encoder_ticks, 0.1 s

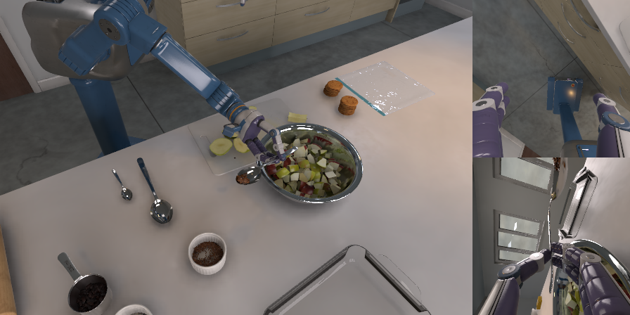R joints 134 16 82 -139 -45 -58, 782 -483 173, 77 -63 -13, -28 -15 -95, 0, tips 0 -7 144, 12 6 146, -12 6 146. L joints 161 0 73 0 -87 90, 547 225 263, 0 0 -100, 0 -100 0, 126, tips 0 75 145, 12 -74 147, -12 -74 147. Torso joints 648. Camera 793 -1002 736, -14 65 -75, 97 23 1
3577,2233,2979,467,1532,1394,0,0,-7,144,12,6,146,-12,6,146,3883,2048,2877,2048,1053,3072,126,0,75,145,12,-74,147,-12,-74,147,648

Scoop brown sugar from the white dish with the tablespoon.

3564,2176,2968,490,1545,1424,0,0,21,126,12,-20,130,-12,-20,131,3882,2048,2876,2048,1052,3072,126,0,75,145,12,-74,147,-12,-74,147,648
